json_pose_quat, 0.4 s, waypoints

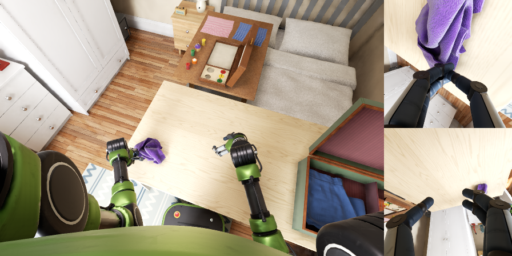R 448 -79 234, 27 42 -87, -84 55 0, 52, tips 0 -35 145, 12 34 147, -12 34 146. L 398 371 55, 50 0 -86, -86 0 -50, 0, tips 0 0 143, 12 3 145, -12 3 145. Base. Head 8 62. Camera 96 10 1029, 46 7 -88, 14 -99 0
{"right": {"position": [0.448, -0.079, 0.234], "rotation": [0.226, -0.459, 0.850, 0.125], "gripper": 0.052, "thumb": [0.000, -0.035, 0.145], "index": [0.012, 0.034, 0.147], "middle": [-0.012, 0.034, 0.146]}, "left": {"position": [0.398, 0.371, 0.055], "rotation": [0.183, -0.682, 0.684, -0.185], "gripper": 0.000, "thumb": [0.000, 0.000, 0.143], "index": [0.012, 0.003, 0.145], "middle": [-0.012, 0.003, 0.145]}, "base": [0.000, 0.000, 0.000], "head": [0.141, 1.083]}

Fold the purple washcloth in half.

{"right": {"gripper": 0.053, "thumb": [0.000, -0.036, 0.145]}, "left": {"position": [0.391, 0.372, 0.078], "thumb": [0.000, -0.023, 0.128], "index": [0.012, 0.022, 0.133], "middle": [-0.012, 0.022, 0.133]}}
